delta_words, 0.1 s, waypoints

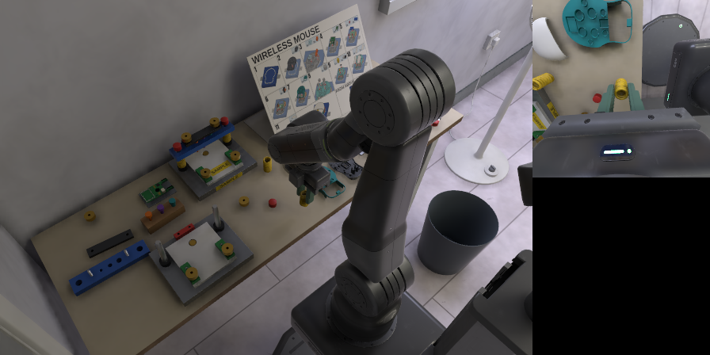R 78 874 655, 0 100 0, 62 0 -78, 23. Base. Camera 945, -2 77 63, 100 2 0

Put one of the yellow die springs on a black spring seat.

R left 26 up 40 near 8 tipaway 0 close 23 B500500500
